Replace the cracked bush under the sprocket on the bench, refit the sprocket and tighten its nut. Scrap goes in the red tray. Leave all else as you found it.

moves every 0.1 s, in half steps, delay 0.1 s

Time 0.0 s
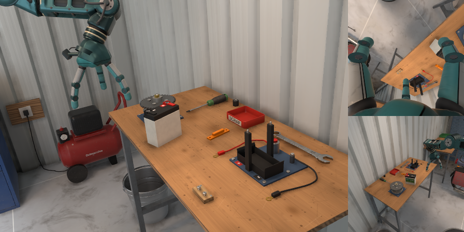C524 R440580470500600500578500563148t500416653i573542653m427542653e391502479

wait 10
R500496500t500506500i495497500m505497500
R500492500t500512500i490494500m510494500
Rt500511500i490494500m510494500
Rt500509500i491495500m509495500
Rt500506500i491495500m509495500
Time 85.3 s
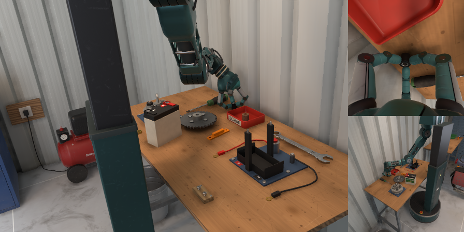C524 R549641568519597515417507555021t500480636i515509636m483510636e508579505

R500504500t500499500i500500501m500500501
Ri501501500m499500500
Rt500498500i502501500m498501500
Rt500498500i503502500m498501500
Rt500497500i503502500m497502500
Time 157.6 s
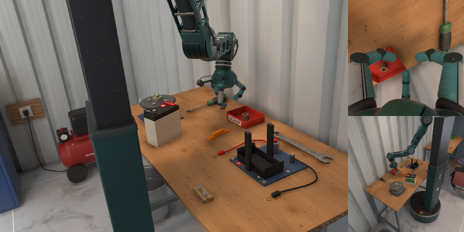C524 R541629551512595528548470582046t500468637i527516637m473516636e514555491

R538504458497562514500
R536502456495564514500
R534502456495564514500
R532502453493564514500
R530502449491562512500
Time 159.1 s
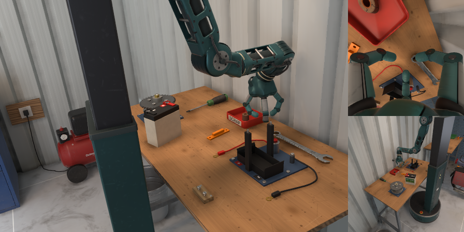C524 R568631508507600496574493433046t500468637i527516637m473516636e519561468

R533512476500530500500
R520508491500516500500
R510504498
hold
hold
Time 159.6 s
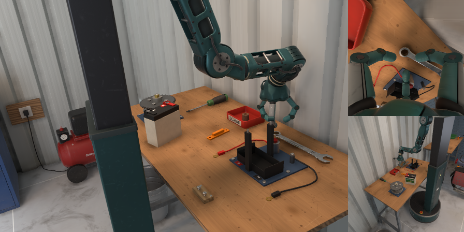C524 R575633501506600495555493417046t500468637i527516637m473516636e521561465

hold
hold
hold
R500498502
hold
hold
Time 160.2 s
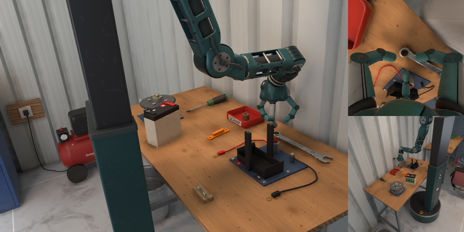C524 R575633501506600495556492417046t500468637i527516637m473516636e521561465

hold
hold
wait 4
R500522500498502500500
R500544498
R500550498
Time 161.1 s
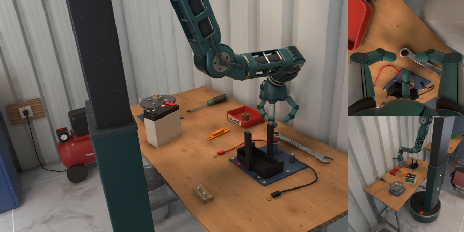C524 R575634501506600494555492417046t500468637i527516637m473516636e521561466

R500542500
R500534500
R500524500
R498514500
hold
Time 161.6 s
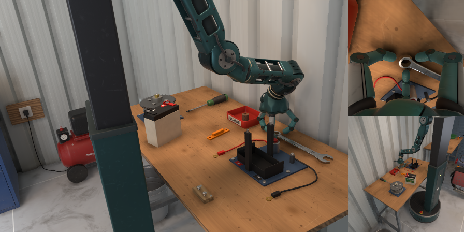C524 R575645501506600494555492417046t500468637i527516637m473516636e525560467

hold
R500502498
Rt500501501i497499500m502499500
Rt500503501i496497500m504498500
Rm504498500
Rt500505500i496497500m504498500
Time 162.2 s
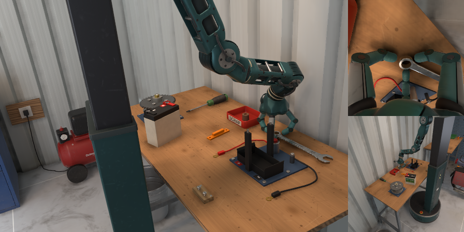C524 R575645501506600494555492417041t500471636i524514637m475514636e525559467

Rt500504500i496497500m504498500
Rt500504500i496497500m504498500
R500500500i496497500m504498500
Rt500503501i495497500m504498500
Rt500503501i500500499m500500499
Rt500505496i490494493m510494493
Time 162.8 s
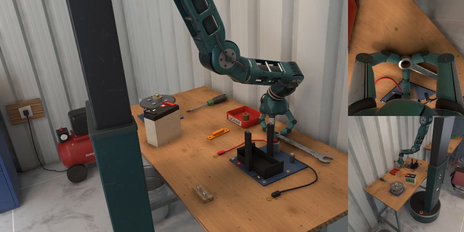C524 R575645501506600494555492417029t500477637i519511637m480511637e525559467

Rt500512491i481489484m519489485
Rt500517487i475485477m525485478
Ri476486479m524486479
hold
Ri476486480
hold
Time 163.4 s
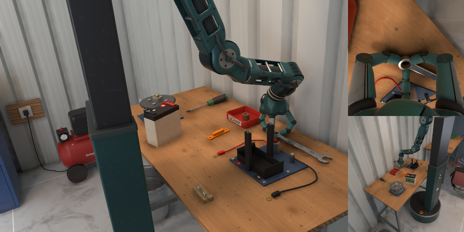C524 R575645501506600494555492417026t500478635i517510636m481511636e525559467

hold
hold
R500490500
R500478500
R500468500
R500460500
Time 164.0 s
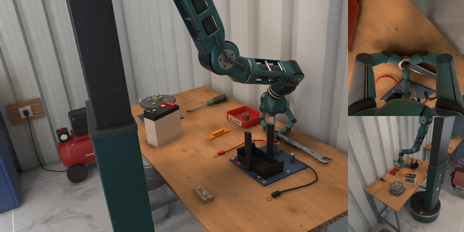C524 R575643501506600494555492417026t500478635i517510636m481511636e524560467

R500456500
R500462500
R500476500
R500490500
hold
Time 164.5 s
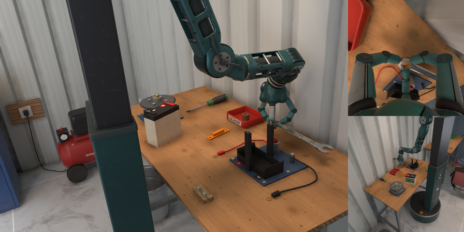C524 R575634501506600495555492417026t500478635i517510636m481511636e521561465

hold
R486496509498492498500
R469492519498484498500
R451486530498474500500
R436482539498466500500
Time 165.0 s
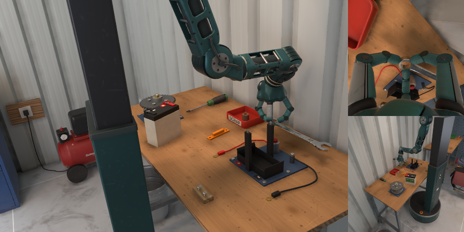C524 R572633503507600494559491420026t500478635i517510636m481511636e519561466

R428480545500462500500
R424480546500462500500
R420478548498462500500
R416478550498462500500
R411476554498462500500
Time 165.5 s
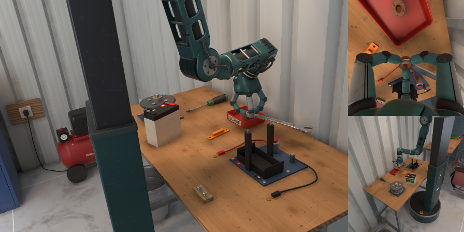C524 R553628514508600496582491444026t500478635i517510636m481511636e511563466

R409476554498462500500
R407476556500464498500
R407476558500466498500
R407474558500468500500
R407472558498468500500
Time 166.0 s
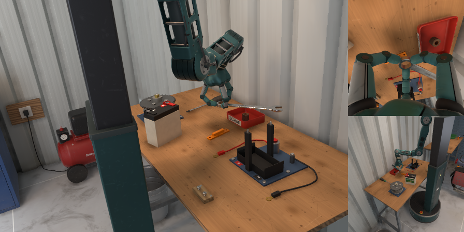C524 R529622529511599499596489474026t500478635i517510636m481511636e505564469

R407474558498466498500
R407476558500466498500
R407476556500464500500
R411474554500462500500
R415476552500462500500
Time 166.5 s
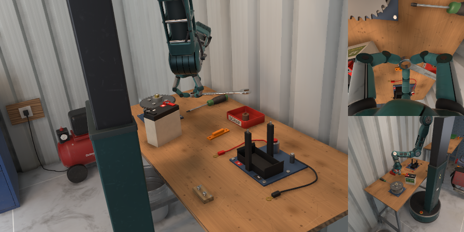C524 R504616544512599501599488505026t500478635i517510636m481511636e502561480

R422478548500462500500
R426480545500460500500
R430482543500462500500
R432486541502462500500
R434490541502462500500
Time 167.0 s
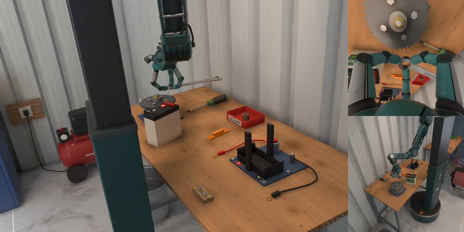C524 R484611557511599505591488540026t500478635i517510636m481511636e496555495

R442502535500466498500
R455512528500474498500
R473522515500486500500i476487478m525485478
R490522506
R498516500502500500500
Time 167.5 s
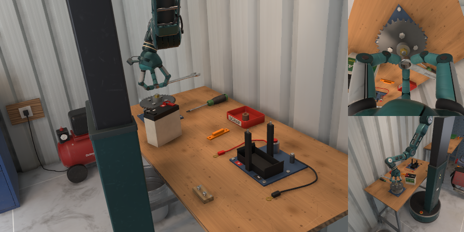C524 R470612565509599507578488562026t500478635i517510636m481511636e489548507

hold
hold
hold
hold
R500498500502500498500
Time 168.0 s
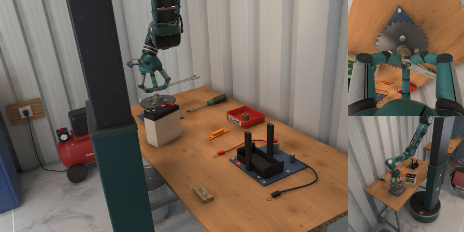C524 R470615565509599508578488562026t500478635i517510636m481511636e489547507

hold
hold
hold
R502506502498498504500i476487479m525485478
R502512502494498510500i476487479m525485478
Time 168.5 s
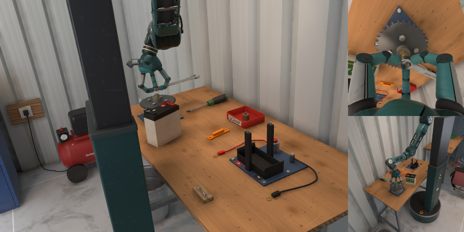C524 R470614565509599508578488562026t500478635i517510636m481511636e489548506

R504514504491498512500i476488479m525485478
R504514502491496512500i476488479m525485478
R502512502i476488479m525485478
R500512500i476488479m525485478
R500510498i476488479m525485478
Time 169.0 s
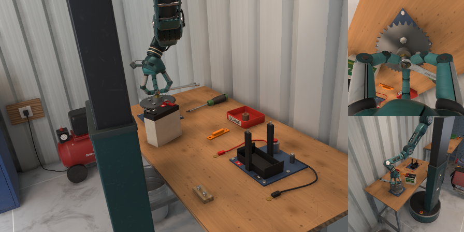C524 R470618566500600502576499564026t500478635i517510636m481511636e491543512

R500506498i476488479m525485478
Ri476488479m525485478
R502502498i476488479m525485478
Ri476488479m525485478
R500502496t500517489i476488479m525485478
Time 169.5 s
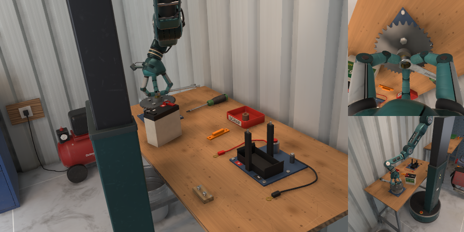C524 R470620565500600502576499564026t500478635i517510636m481511636e491543513

Ri476488479m525485478
R498500498i476488479m525485478
R496502498i476488479m525485478
Ri476488479m525485478
Ri476488479m525485478
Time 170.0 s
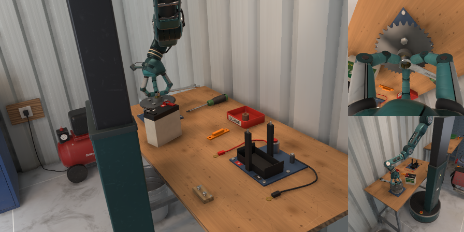C524 R470620565500600502576499564026t500478635i517510636m481511636e491543512

R498502498i476488478m525485477
Ri476488478m525485477
Ri476488478m525485477
Ri476488479m524485478
R500498500502500498500i476488479m525485478
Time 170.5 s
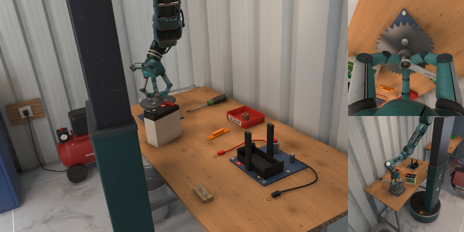C524 R470620565500600502576499564026t500478635i517510636m481511636e490543512

R500500500504500494500i476488478m525485477
R500502500504500492500i476488478m525485477
R500502500506500492500i476488478m525485477
R500502500i476488478m525485477
R500504500504500496500i476488478m525485477
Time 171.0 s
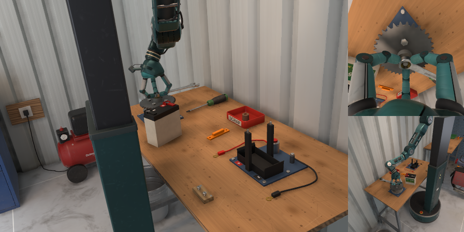C524 R470621565504600505576493564026t500478635i517510636m481511636e490545510

R502504500502500496500i476488479m525485477
R502504500502500496500i476488479m525485477
Ri476488479m525485477
Ri476488479m525485477
Ri476488479m525485477
Ri476488479m525485477
R502500500500500500500t500513492i480491485m520488484
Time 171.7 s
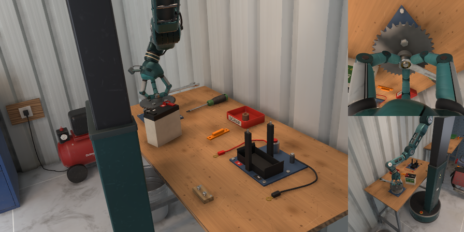C524 R470622565506600507576491564026t500478635i517510636m481511636e489545510

Rt500504498i492496496m508495496
Rt500499500i500500501m500500501
Rt500499500i501501500m499501500
R500500500t500498500i501501500m498501500
Rt500498500i502501499m498501499
Rt500494500i506503499m495503499
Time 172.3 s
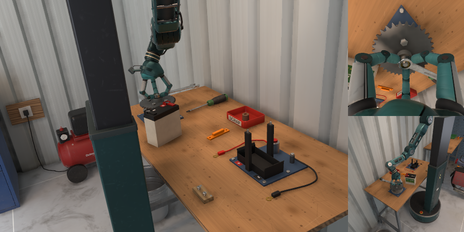C524 R470622565506600506576491564030t500476635i519511637m480512637e489545510

Rt500492500i509505499m494504499
Rt500495501i507504500m495503500
hold
hold
hold
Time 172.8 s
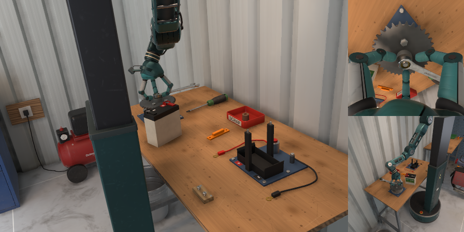C524 R470622565506600507576491564046t500469636i527516636m473515636e489545510

hold
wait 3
R502480500
R506462504500502500500
R525448521504508498500
R548446540506514498500
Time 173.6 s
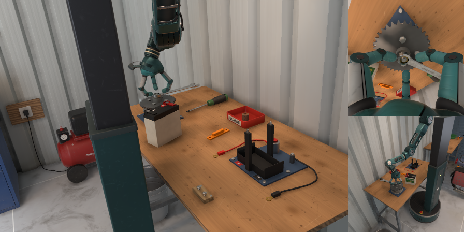C524 R471617566506600507577491563046t500469636i527516636m473515636e489546509

R567450555512516497500
R575456564516518495500
R579464566520520491500
R579466568523520489500
R577466566523522489500
